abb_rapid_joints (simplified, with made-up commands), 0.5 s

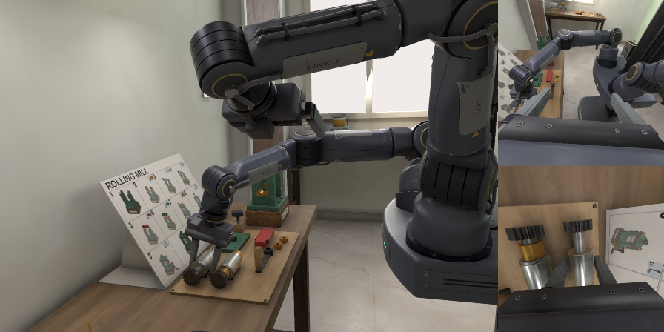R joints -13 95 59 43 85 -74 -30, 620 138 28, 27 0 -96, 96 0 27, 47. L joints 66 21 41 74 21 115 65, 358 350 388, -15 -87 -47, -99 16 2, 110. Torso joints 503. Base. Camera 232 996 459, 28 -94 -19, -96 -27 -5
T_ROB_R: MoveAbsJ [-13.2,94.6,59.0,43.1,85.1,-74.1,-30.5], v10, fine, tool0;
T_ROB_R: g_MoveTo 46.9;
T_ROB_L: MoveAbsJ [65.8,21.0,41.4,74.3,21.3,114.9,64.9], v10, fine, tool0;
T_ROB_L: g_MoveTo 110.0;
Set_torso [502.6];
Set_base [0.0,0.0,0.0];

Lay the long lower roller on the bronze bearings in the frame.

T_ROB_R: MoveAbsJ [-13.1,94.6,59.2,42.8,85.5,-74.2,-30.9], v10, fine, tool0;
T_ROB_R: g_MoveTo 29.6;
